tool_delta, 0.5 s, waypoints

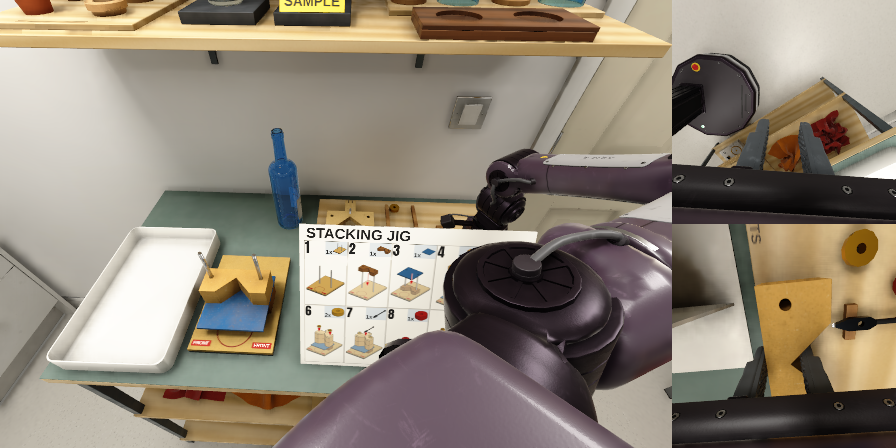R 324 615 449, -1 100 0, 5 0 100, 32. L -433 481 -36, 0 100 0, -75 0 66, 30. Base. Head -49 46. Camera 1513, 0 72 69, 100 0 0

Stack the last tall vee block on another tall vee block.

R521509440500500476488 L500500500501500500500 B500500500
